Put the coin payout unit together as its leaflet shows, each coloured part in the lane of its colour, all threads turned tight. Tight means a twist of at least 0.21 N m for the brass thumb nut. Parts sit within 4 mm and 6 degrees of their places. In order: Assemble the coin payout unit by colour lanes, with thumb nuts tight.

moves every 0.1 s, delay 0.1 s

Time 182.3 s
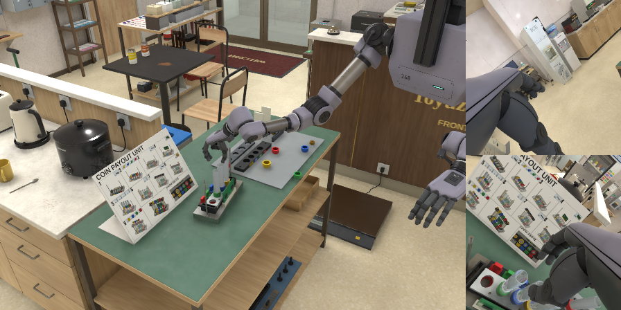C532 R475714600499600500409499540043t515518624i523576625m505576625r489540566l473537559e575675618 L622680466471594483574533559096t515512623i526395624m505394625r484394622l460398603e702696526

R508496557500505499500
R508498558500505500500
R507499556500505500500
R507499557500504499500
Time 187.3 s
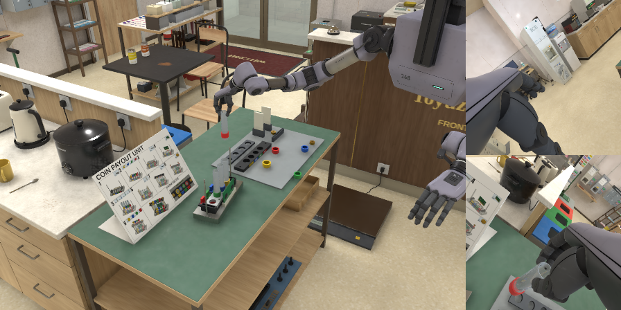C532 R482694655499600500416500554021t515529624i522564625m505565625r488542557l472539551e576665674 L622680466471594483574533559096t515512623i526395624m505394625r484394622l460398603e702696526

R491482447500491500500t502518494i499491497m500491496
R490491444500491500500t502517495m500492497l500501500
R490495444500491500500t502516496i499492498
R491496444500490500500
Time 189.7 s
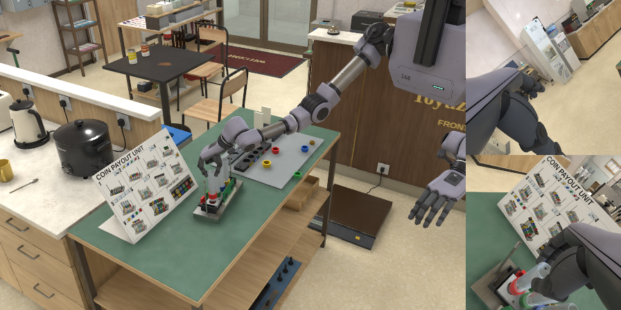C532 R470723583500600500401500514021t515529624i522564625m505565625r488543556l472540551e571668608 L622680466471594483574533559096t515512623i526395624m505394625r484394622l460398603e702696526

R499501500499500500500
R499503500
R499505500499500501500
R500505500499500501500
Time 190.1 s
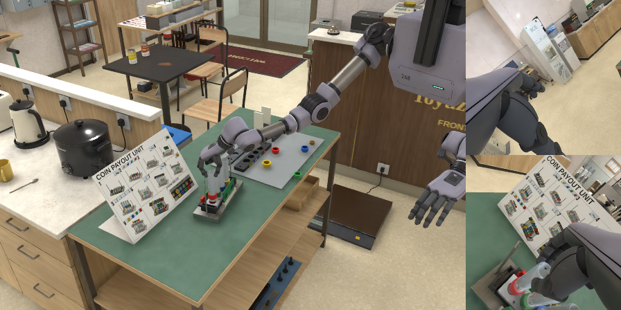C532 R470724583500600499401500514021t515529624i522564625m505565625r488543556l472540551e571668608 L622680466471594483574533559096t515512623i526395624m505394625r484394622l460398603e702696526

R500505500
R500503500
R500502500
R500502500
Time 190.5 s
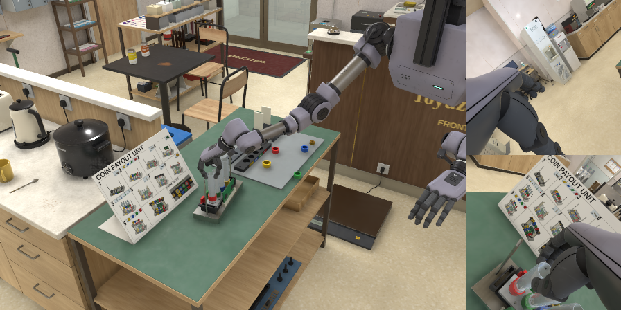C532 R470726583499600498401500514021t515529624i522564625m505565625r488543556l472540551e571668608 L622680466471594483574533559096t515512623i526395624m505394625r484394622l460398603e702696526

R500502500
R500502500
R500503500
R500504500
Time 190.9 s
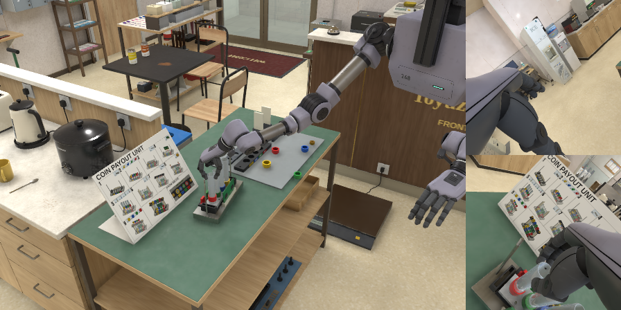C532 R470726583499600498401500514021t515529624i522564625m505565625r488543556l472540551e571668608 L622680466471594483574533559096t515512623i526395624m505394625r484394622l460398603e702696526

R500504500
R500504500
R500505500
R500504500t501516495
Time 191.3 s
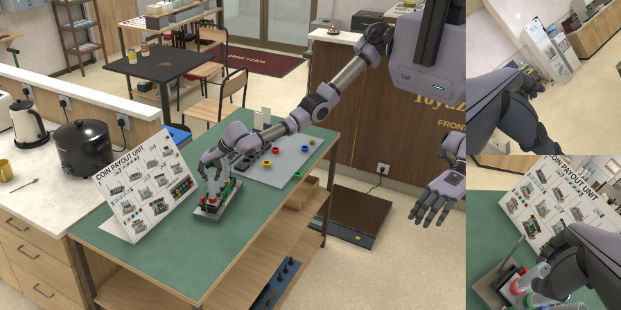C532 R470729583500600498401500514021t515529624i522564625m505565625r488543556l472540551e571667608 L622680466471594483574533559096t515512623i526395624m505394625r484394622l460398603e702696526

hold
R500501500
hold
R500501500t501517495i499491497
Rt501514496i500493498m500493498
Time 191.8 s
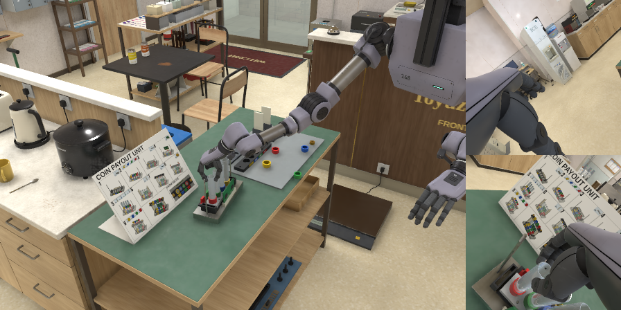C532 R470729583499600498401500514021t515529624i522564625m505565625r488543556l472540551e570667607 L622680466471594483574533559096t515512623i526395624m505394625r484394622l460398603e702696526

Rt500505499i500498499m500498499
Rt500499500i500501500m500501500
hold
Ri500501500m500501500
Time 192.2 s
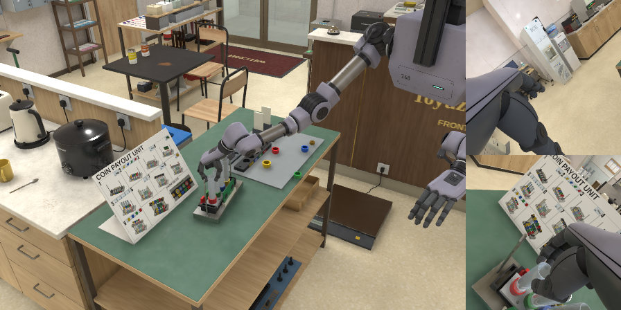C532 R470729583499600498401500514024t515527624i522565625m505566625r488543556l472540551e570667607 L622680466471594483574533559096t515512623i526395624m505394625r484394622l460398603e702696526

Rt500499500i500501500m500501500
Rt500497500i500503500m500503500
Rt500493500i501508500m500507500r500499503l500499502
Rt500490500i501510500m500509500r500497506l500499504
Rt500489500i501511500m500511500r500497507l500499504
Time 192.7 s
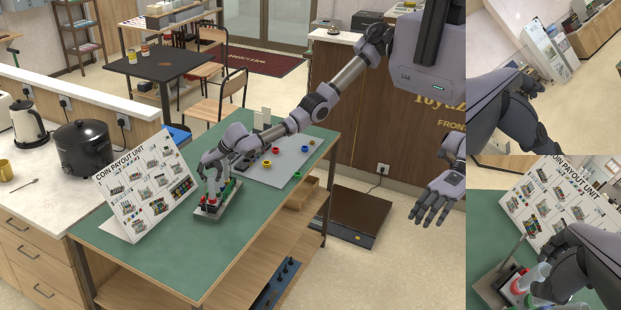C532 R470730583499600498401500514035t515522624i523571625m505572625r488542557l472540552e570667607 L622680466471594483574533559096t515512623i526395624m505394625r484394622l460398603e702696526

Rt500489500i501511500m500511500r500499506l500499505
Rt500489500i501511500m500511500r500500504l500499504
Ri501508500l500499503
Rr500500502l500499502
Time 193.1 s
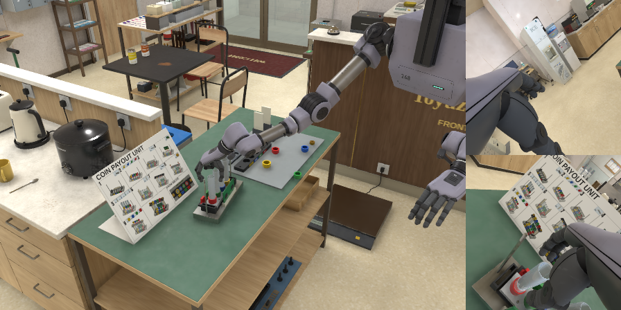C532 R470730583499600498401500514063t515508624i524586625m505586625r489540565l473538558e570667607 L622680466471594483574533559096t515512623i526395624m505394625r484394622l460398603e702696526

hold
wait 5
R500498500
R500490500
R500480501
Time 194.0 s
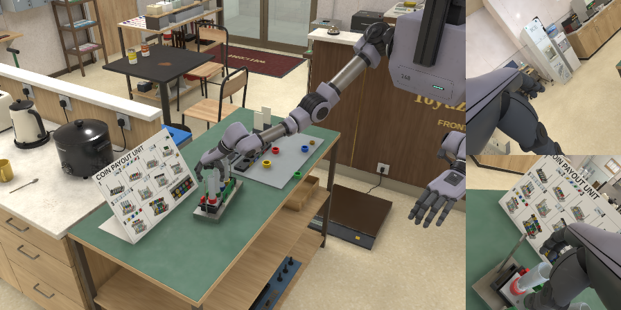C532 R470729583499600498401500514067t514506624i524588625m505588625r489540566l473537559e570667607 L622680466471594483574533559096t515512623i526395624m505394625r484394622l460398603e702696526

R502470505500501500500
R505466511
R509469521500502500500
R511475528500504499500
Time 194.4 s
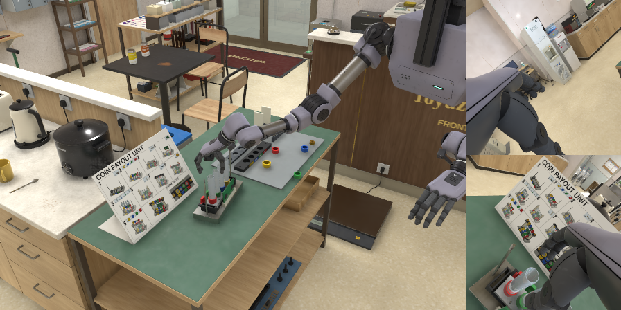C532 R471718585499600498401499515067t514506624i524588625m505588625r489540566l473537559e572671611 L622680466471594483574533559096t515512623i526395624m505394625r484394622l460398603e702696526

R512481529501504499500
R509486523501503499500
R506492514
hold
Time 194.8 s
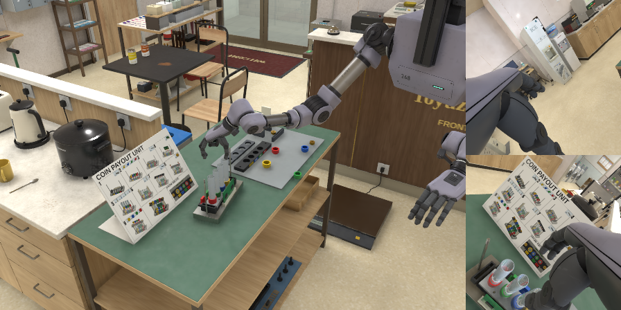C532 R475710596499600499402499520067t514506624i524588625m505588625r489540566l473537559e575676620 L622680466471594483574533559096t515512623i526395624m505394625r484394622l460398603e702696526

hold
hold
B497498496
B490491485
